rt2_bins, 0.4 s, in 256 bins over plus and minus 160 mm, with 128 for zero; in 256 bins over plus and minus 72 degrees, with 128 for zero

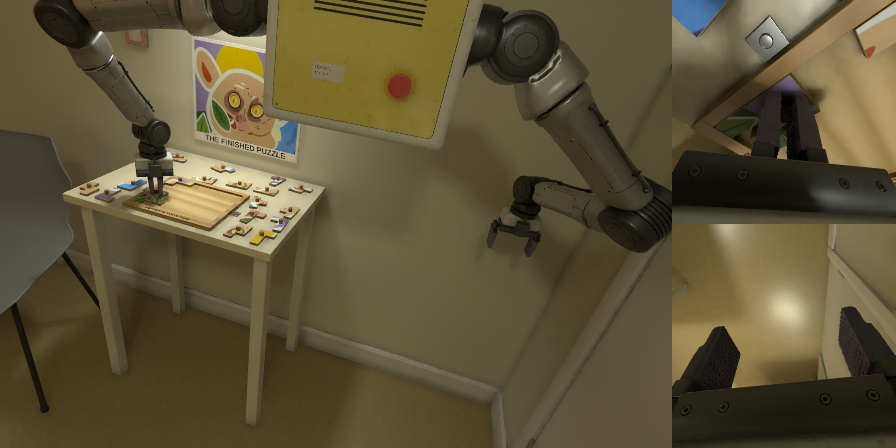R 325 -442 807, 0 0 -100, 0 -100 0, 94. L 224 571 787, -1 0 -100, 60 -80 -1, 10. Base. Camera -719 -86 1340, 87 11 -49, 21 -97 14

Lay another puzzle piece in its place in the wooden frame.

0 128 128 128 128 128 128 0 128 129 128 128 128 128 186 128 128 128
